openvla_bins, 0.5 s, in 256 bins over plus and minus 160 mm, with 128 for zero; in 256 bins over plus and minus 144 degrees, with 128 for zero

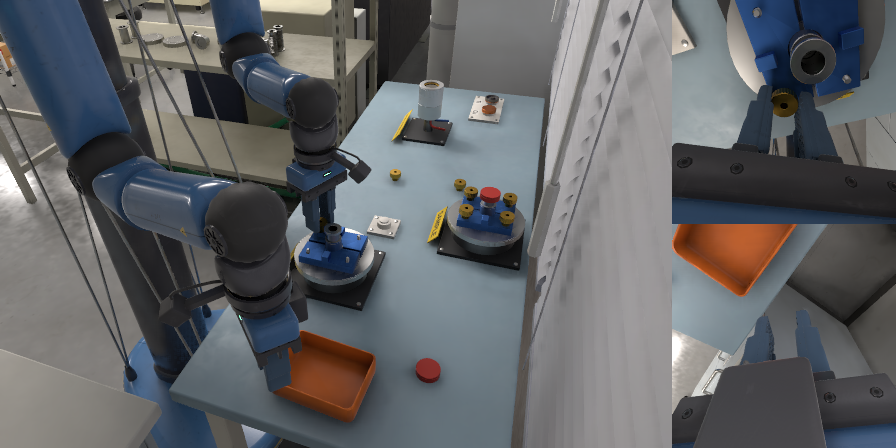R -75 174 608, 3 79 62, 44 54 -72, 24. L -29 -8 900, 3 78 62, -73 44 -52, 24. Base. Camera 643, -4 -78 -62

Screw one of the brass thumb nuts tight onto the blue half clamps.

128 128 128 128 128 128 66 128 128 128 127 116 118 105 128 128 128
